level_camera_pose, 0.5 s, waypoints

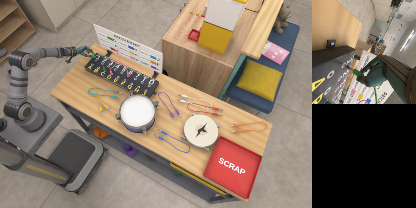R -437 1153 962, 85 47 -22, 24 2 97, 2, tips 14 30 104, 13 50 105, 6 38 53. Base. Camera 1259, 0 89 45, 100 0 0
R391788491585547478524502597002t500500500i500500500m500500500 B500500500

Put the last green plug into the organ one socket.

R390791490585548478524503597000t503523490i505477488
